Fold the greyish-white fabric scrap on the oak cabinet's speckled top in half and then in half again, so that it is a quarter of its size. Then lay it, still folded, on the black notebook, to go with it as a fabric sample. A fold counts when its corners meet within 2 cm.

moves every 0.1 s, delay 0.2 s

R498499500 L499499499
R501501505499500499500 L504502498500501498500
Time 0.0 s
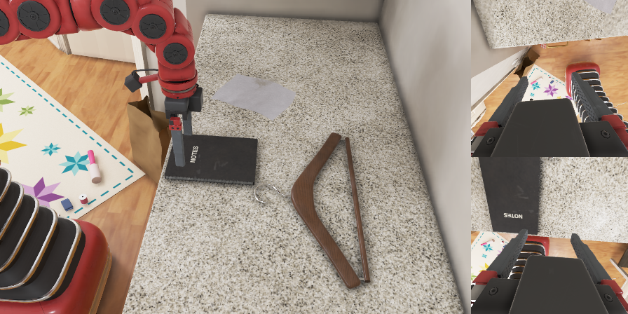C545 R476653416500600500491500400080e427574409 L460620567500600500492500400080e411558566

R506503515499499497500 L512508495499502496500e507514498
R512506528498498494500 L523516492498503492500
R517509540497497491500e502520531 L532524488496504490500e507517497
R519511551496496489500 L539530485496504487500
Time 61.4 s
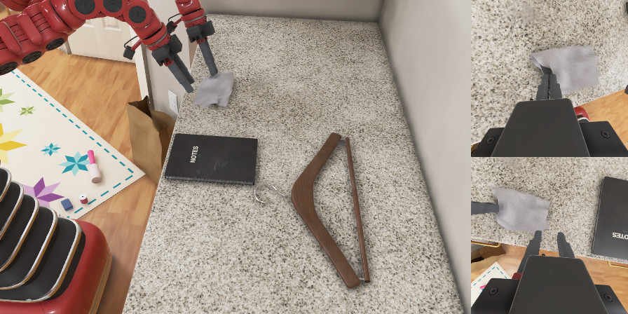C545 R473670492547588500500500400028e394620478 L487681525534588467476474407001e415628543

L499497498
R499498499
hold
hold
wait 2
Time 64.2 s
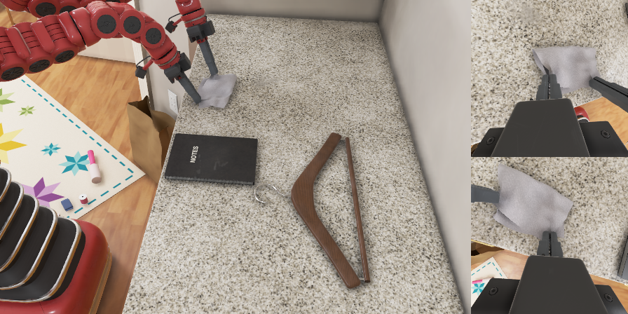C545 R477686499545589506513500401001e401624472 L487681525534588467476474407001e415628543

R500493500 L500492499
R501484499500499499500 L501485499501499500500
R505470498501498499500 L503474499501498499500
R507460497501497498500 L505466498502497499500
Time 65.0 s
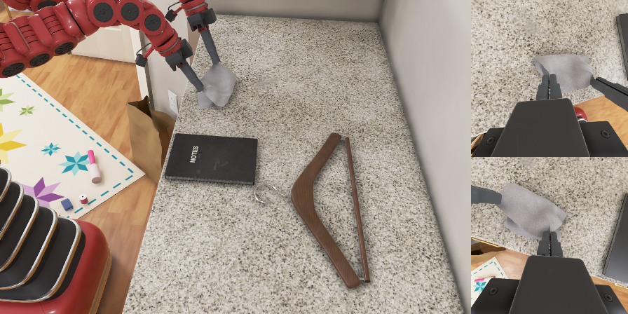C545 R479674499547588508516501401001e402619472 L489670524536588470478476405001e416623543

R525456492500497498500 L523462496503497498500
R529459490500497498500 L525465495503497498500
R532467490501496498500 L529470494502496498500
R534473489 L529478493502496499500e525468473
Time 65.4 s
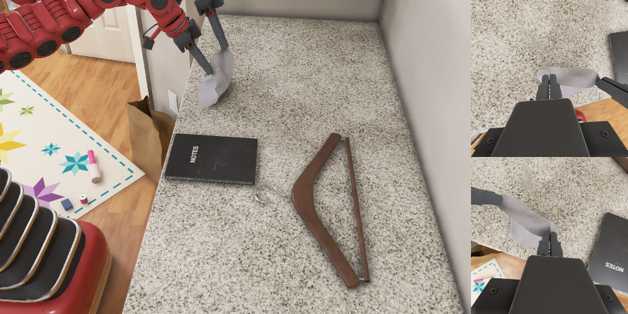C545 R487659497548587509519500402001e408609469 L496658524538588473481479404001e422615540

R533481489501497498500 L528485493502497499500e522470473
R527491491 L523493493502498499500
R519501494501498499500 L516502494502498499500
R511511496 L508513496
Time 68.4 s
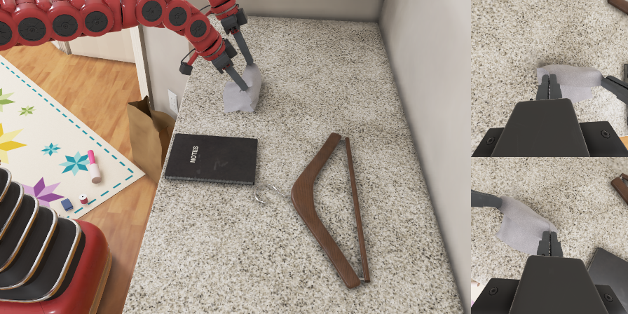C545 R508669491551584518532500405001e429599458 L513668520544588481495481402001e433609525

hold
R497498499 L499498499
hold
R502500499501499497500 L502500499500499498500
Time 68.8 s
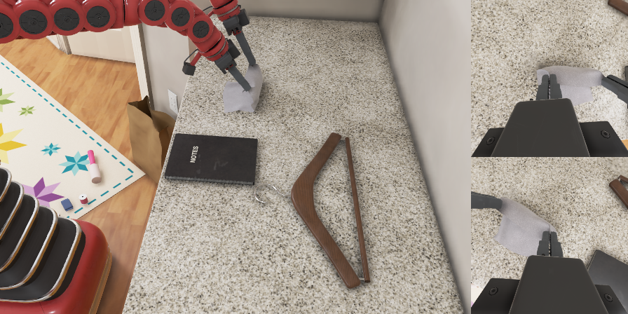C545 R510668491552584518532500405001e430597459 L514669520544588482495483402001e434608524

R509501499503497492500 L506503500500497495500
R513505499505496488500 L507508501500495494500
R514512500505496487500 L505514501500495493500
R510517500504497490500 L501517501
R504520499 L497518501500498497500
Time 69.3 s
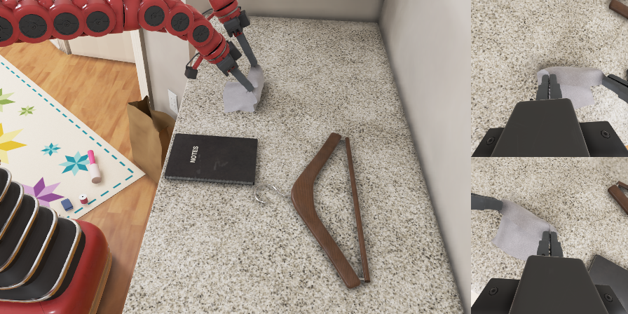C545 R513669491556580520534500406001e430600457 L516670520548586483497483402001e434610524

R496517499 L494514501
R488512500499500500500 L490510501500499500500
R482507500499500503500e495501495 L486507501500500501500
R476504501498499504500 L482505500500500502500
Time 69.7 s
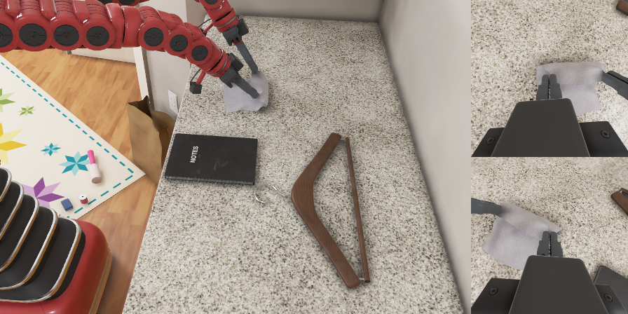C545 R516675491561575525537500407001e429607457 L516675521551584485499483401001e431616524

R474505500498499506500 L481504501500501503500
R473504501498499506500 L480505501
R475503501498500506500 L481505502500501503500
R476504502498500506500 L482505502
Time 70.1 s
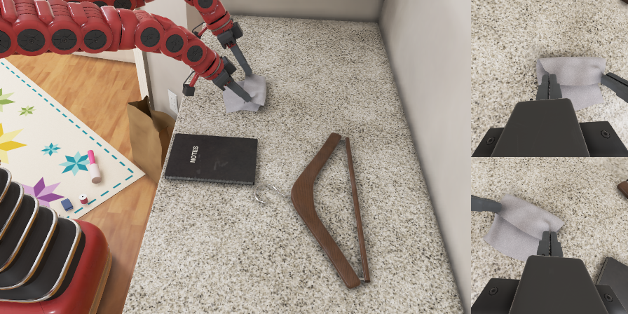C545 R510678492559577523537500407001e427606455 L511678521550585485499483401001e427621526

R481503501 L485503501499500502500
R489500500499500503500 L491501500
hold
R497499499 L498500499500500501500
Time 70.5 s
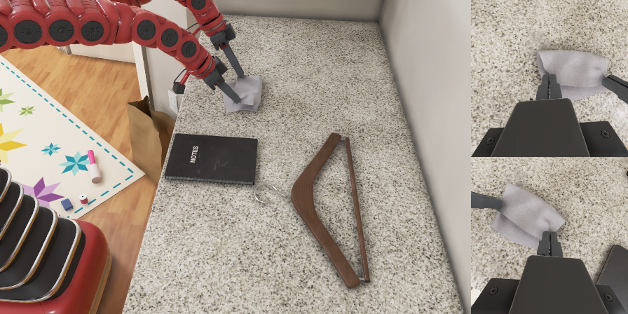C545 R503680493555581521537500407001e426602455 L506680522548587485499483401001e423624528

hold
hold
hold
hold
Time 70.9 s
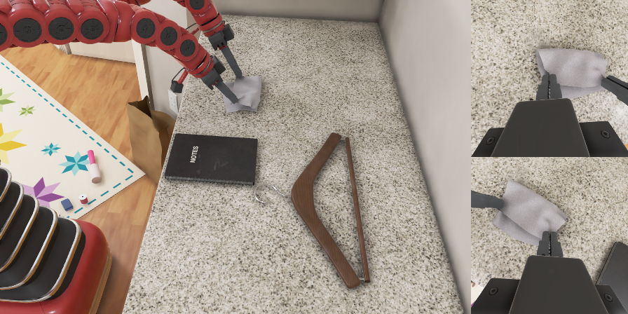C545 R502680493553582521537500407001e426602455 L505680522547587484499482402001e423624529

hold
R498498499 L499498501
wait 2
R498498500
hold
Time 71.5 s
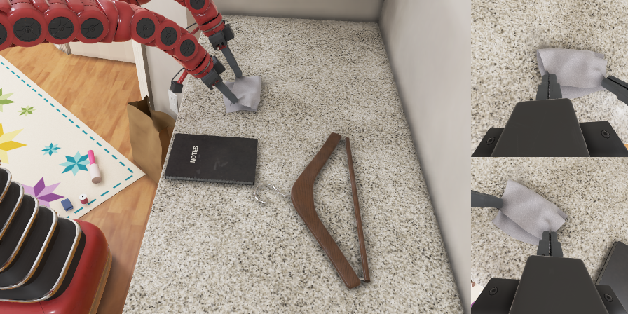C545 R502680492553582521537500407001e426601455 L505680522547587484499483402001e423624529

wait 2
R496501499500498500500 L494500499500498500500
R494504498500496500500 L490502499500496500500
R493507497500495500500 L486506499500495501500
R493508498501494500500 L485508499500494501500
R495508499501494500500 L489508498500495501500
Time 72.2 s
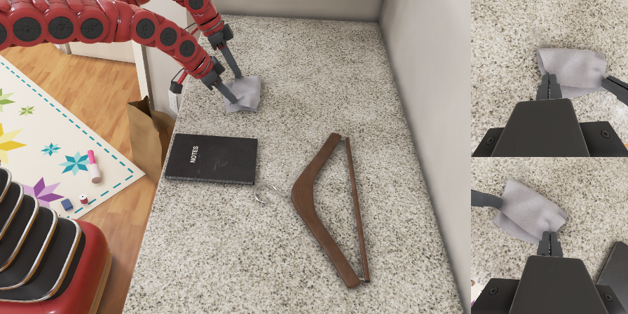C545 R501681492553582522538500407001e426601455 L504680522547587485501483401001e422625529

R497508499501495500500 L492509499500495501500
R498505498
R498503497500498499510 L497504502500498500510
R499500495500499499508 L498500504500499500508
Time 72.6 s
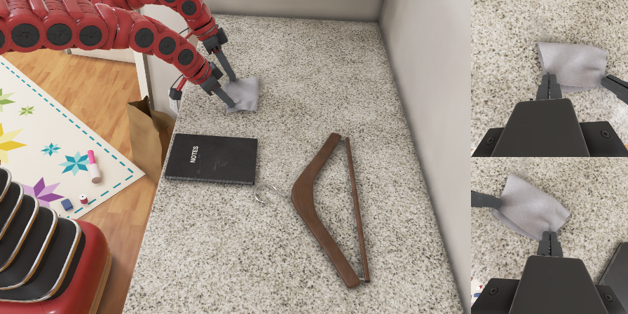C545 R500684492551582525544500410001e426604452 L500683522547588488507483402001e419628529

R499499494500500500516 L498499506500500500516
R499499492 L498498506
R500499491 L498499507
R500499490 L498499507
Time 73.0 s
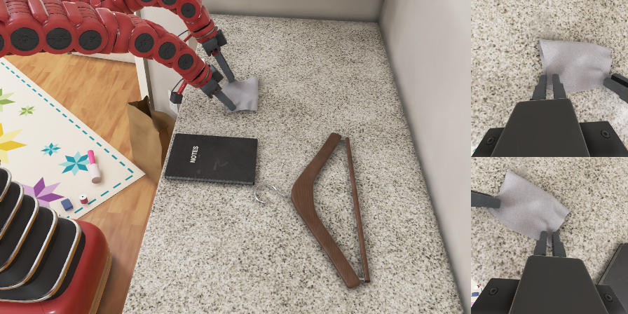C545 R500685491552582526545500411009e426605451 L500685523547588489508483402011e418629530

R500500490 L498500508
R500500491 L499500508
R500499491 L499499507
R500492492 L499496506
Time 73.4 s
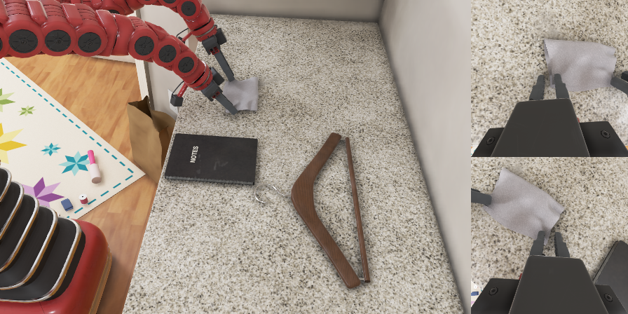C545 R501685488551582526545500411017e426605449 L500685525546588489508483402017e418629531

R498483493 L498493503
R496472491500501499500 L497488502
R494464485500503499500 L497484501
R492459473500507500500 L496480501502501501500
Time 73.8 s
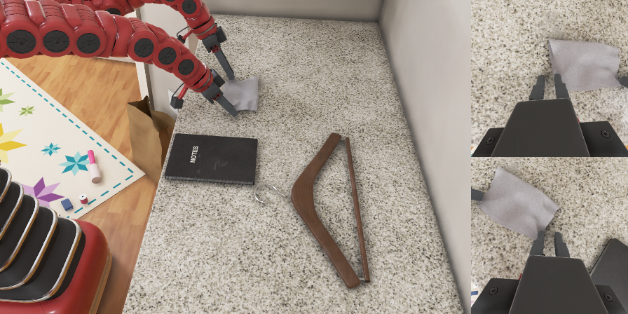C545 R501684485551582526545500411017e427603447 L500684527546588489508483402017e418629532

R491462463500509500500 L496479500503502501500
R493472468500508500500e489480480 L496483499503502501500
Re492499483 L498489499
Re495511487
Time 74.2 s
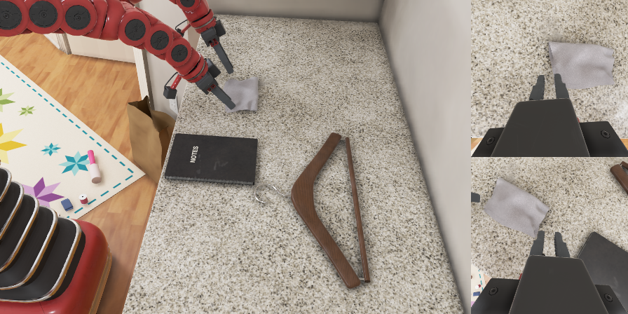C545 R499672479554581523540500408017e424590443 L499679528546588489508484402017e418626533

Re497517489 Le502495497
Re497520491
Re496522491
Re496523493
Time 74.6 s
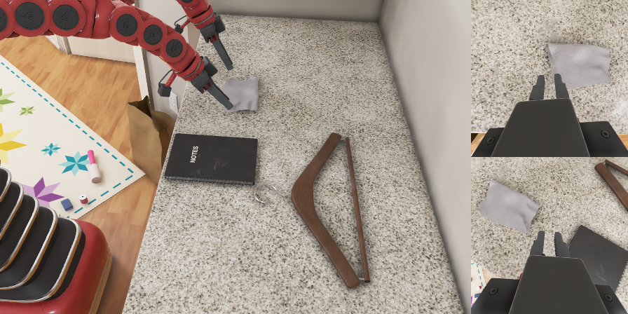C545 R498669474554582520536500407017e421590438 L499677527545589490507486401017e418625533

Re495525496
Re494526500
Re494526503
R499498499e493523505
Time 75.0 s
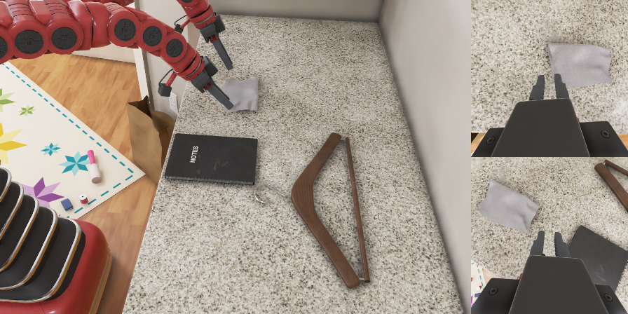C545 R498669474554582520536500407017e419597436 L498677528545589490507486401017e418624533

Re493523508
Re493522511
Re493523514
Re494520515
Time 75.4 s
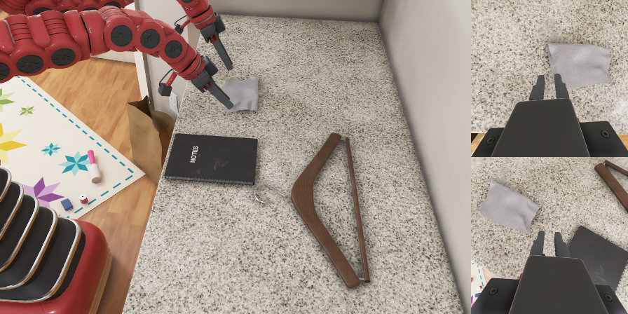C545 R498668474554582521536500407017e417604437 L498677527545589490507486401017e418624533

Re495520517
Re496518517
Re497517518
Re498515516
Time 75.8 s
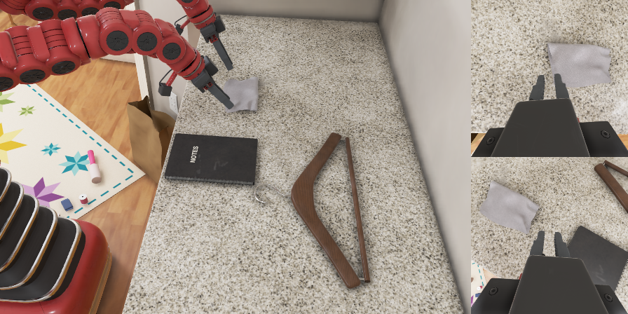C545 R498668474554582521536500407017e414611441 L498677528545589490507486401017e418624533

R499499499e499514514
Re500512512
R498497494500502500500e500512510 L498496499501500500510
R498489477500505499500 L497489498503501501500
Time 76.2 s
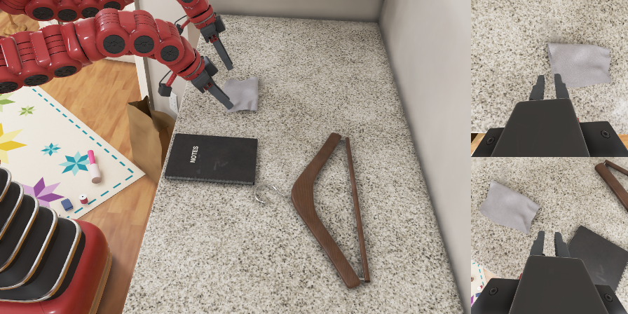C545 R498669474554582521536500407017e412616447 L498677528545589490507486401017e418624533

R495483459500509500500 L496482496504502501500
R496480443500512499500 L496476494505503502500
R496480438500513499500 L497475492506503502500
R497484436499513500500 L499476489506503502500
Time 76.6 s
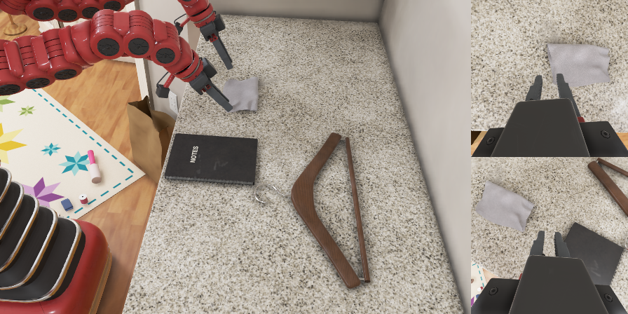C545 R498667468555581519532500405017e411619449 L498675527545589492506488401027e418623533

R499485436499513500500 L502479487506503502500
R499487440499512500500 L504483486505502502500
R500489445500511500500 L506487485504502502500
R500491454500510500500 L506491486504502502500
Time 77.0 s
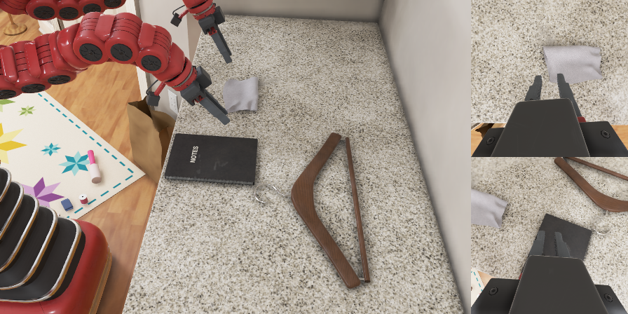C545 R497661449557581511519500402017e409620445 L498667524543590496502494400027e420619529

R499493463500508500500 L505494489
R499495476
hold
hold
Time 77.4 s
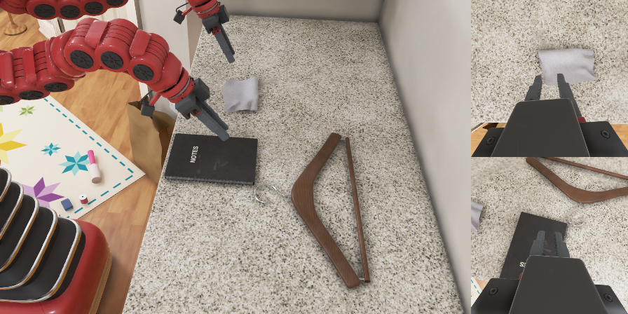C545 R497659433558581505508501400017e411620439 L500665520541591499500499400027e424615523

hold
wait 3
R499499501 L499498499501500500500
hold
hold
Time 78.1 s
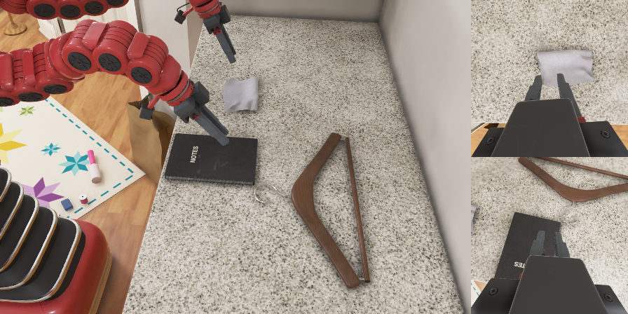C545 R497658430559581504506500400017e411619438 L500664519541591499500499400027e425614522

hold
R499499488500502500500 L501501491500500499500
R499499476500505500500 L503505480501500499500
R498499460500507500500 L506509467502500498500
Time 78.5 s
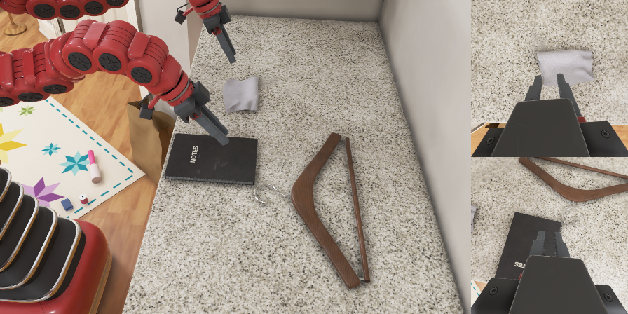C545 R497658430559581504506500400017e411620438 L501664519540591500500500400027e425614521

R496499450500509499500 L508514457
R494499441500510499500 L509519450503501498500
R492499436500511500500 L508525448503500498500
R490499436500511500500 L508529452503500498500
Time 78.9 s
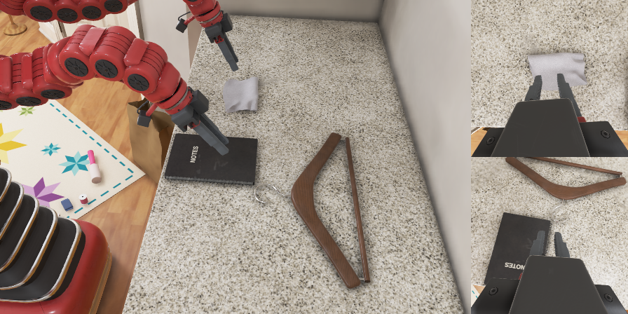C545 R497658420559581500500500400017e411620433 L503667511542591501500501400027e426615514

R489499437500511500500 L505532458503500498500
R487499441500511500500 L503532470
R487499447500510500500 L501531479
R488498455500508500500 L501525488
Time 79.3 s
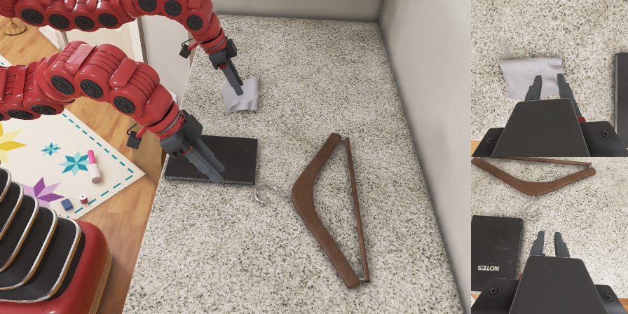C545 R494658400558581493487500401017e411621422 L506675495543590504500504400027e427618499

R489499463499507500500 L499521495
R492499476 L499512500
L498506503
R497498496500501500500 L499502505
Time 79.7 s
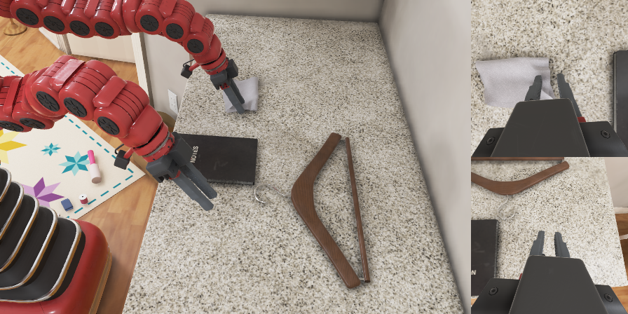C545 R491658384558581487478501403017e410622414 L507685489544590505500505400027e427620493

Re500495500 L499500505500500500496
L499500506
L499500506500500500491
L499499507
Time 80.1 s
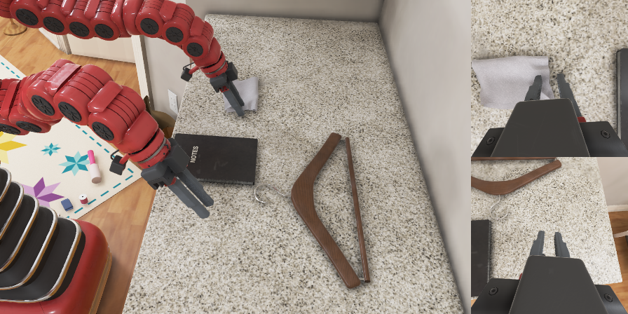C545 R489658380557581486475500403017e410622412 L507686490544590505499505400028e427621494

L499499506500500500495
L499499505
L499500504500500500494
L499500505
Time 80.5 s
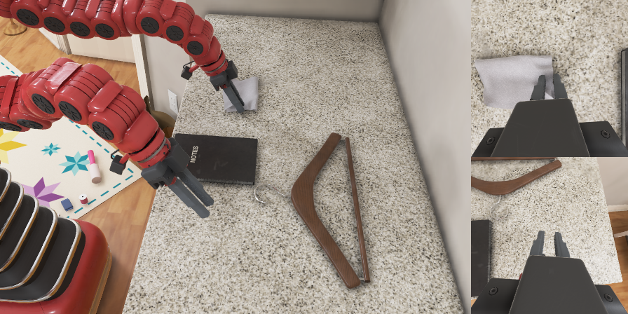C545 R490658381557581486476500403017e410621413 L507686492544590505499506400013e427621495

L499500505500500500495
L500499504
L500498503
R500499501
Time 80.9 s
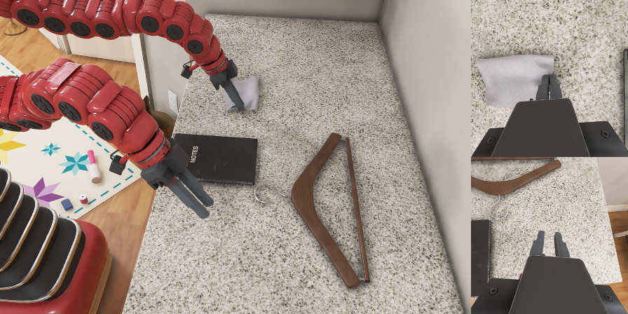C545 R489658380557581486476500403017e410621413 L506686493544590505499506400001e426622496

hold
hold
hold
hold
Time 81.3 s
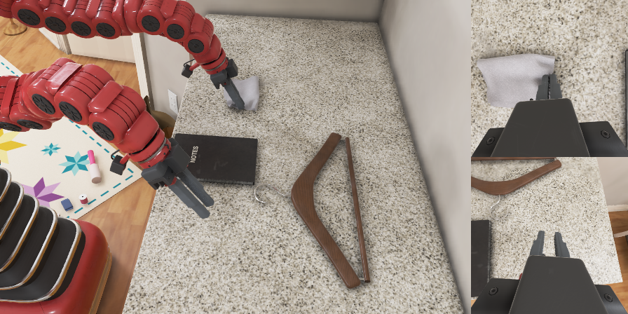C545 R490658381557581486476500403017e410621413 L507686493544590505499506400001e427621496

hold
hold
hold
hold
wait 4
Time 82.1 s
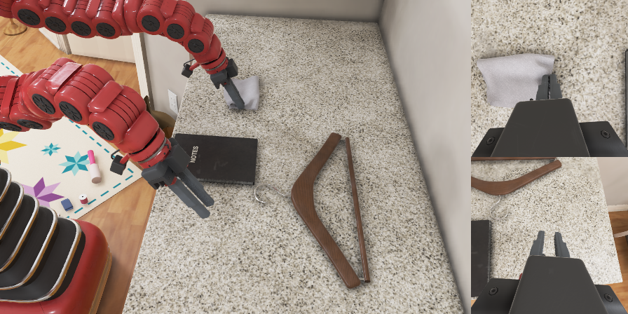C545 R490658381557581486476500403017e410621413 L507686493544590505499506400001e427621496

hold
hold
hold
hold
hold
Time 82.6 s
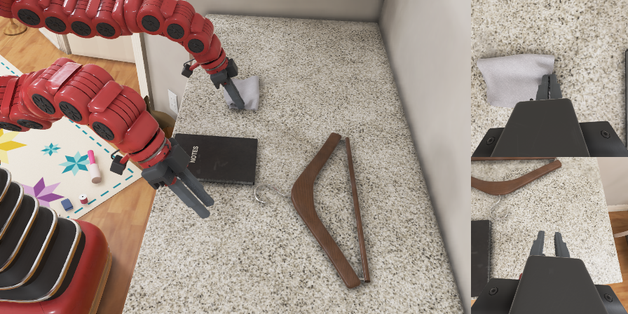C545 R490658381557581486476500403017e410621413 L507686493544590505499506400001e427621496

hold
hold
hold
hold
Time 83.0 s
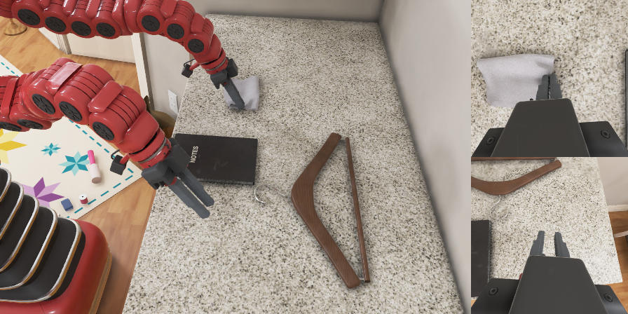C545 R490658381557581486476500403017e410621413 L507686493544590505499506400001e427621496

hold
hold
hold
hold
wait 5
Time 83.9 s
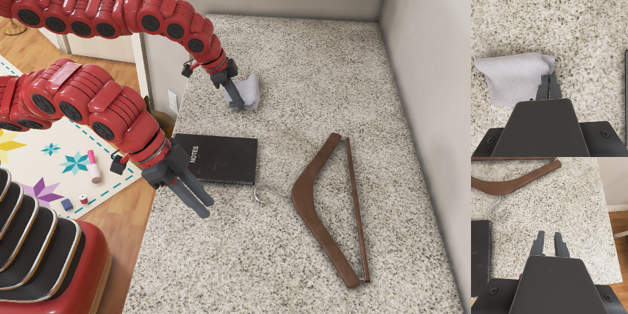C545 R490658381557581486476500403017e410621413 L507686493544590505499506400001e427621496

L499494501497500500500
L499488501494500500500
L499483503491500500500
L499481505490500500500
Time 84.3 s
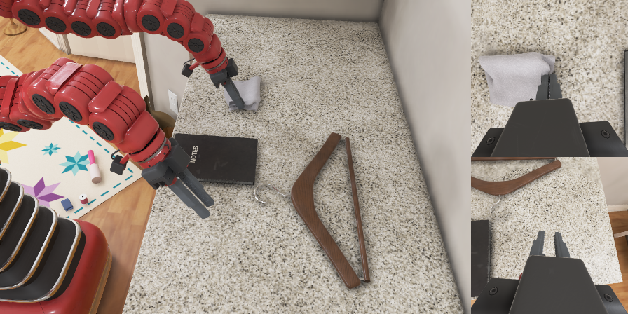C545 R490658381557581486476500403017e410621413 L507685493544590504499504400001e427621496

L499482507490500500500
L499484507491500500500
L498490506493500500500
hold
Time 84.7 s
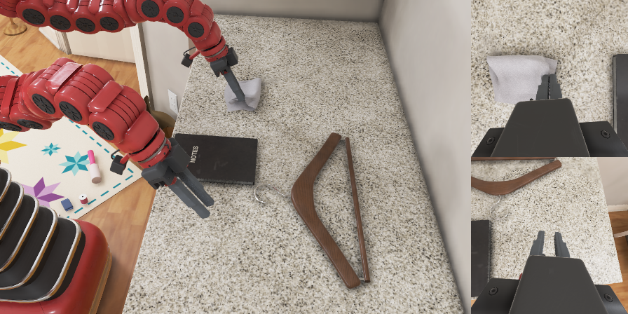C545 R490658381557581486476500403017e410621413 L507680495544590495499494400001e427621503

L499497501498500500500
hold
hold
hold
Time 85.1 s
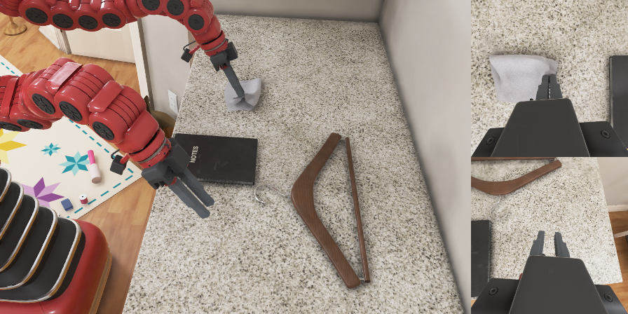C545 R490658381557581486476500403017e410621413 L506678496544589490499490401001e426621507

hold
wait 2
L500501497503500500500
L500504494506500500500
L500507490509500500500
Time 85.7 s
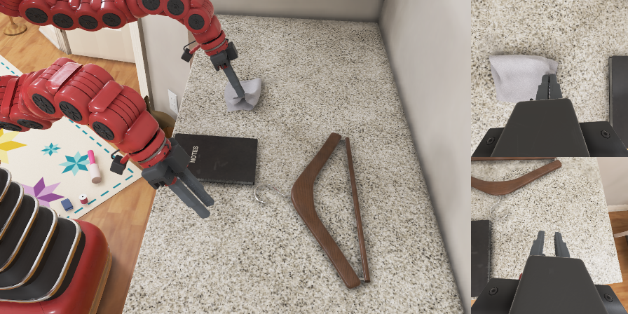C545 R490658381557581486476500403017e410621413 L507678496544589491499490401001e427621507

L499509489510500500500
L497509491509500500500
L495508493507500500500
L493507495
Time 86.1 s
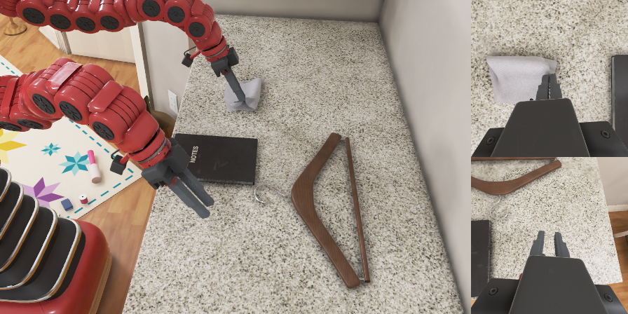C545 R490658381557581486476500403017e410621413 L507680493544590497499497400001e427620501

L491505497
L492503498
hold
hold
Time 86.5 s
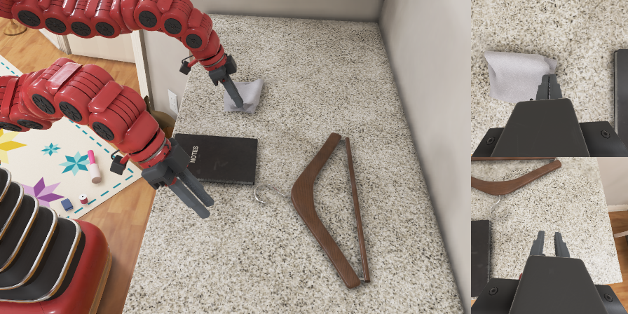C545 R490658381557581486476500403017e410621413 L506683491544590503499503400001e426621497

L498499501
hold
hold
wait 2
L499499501
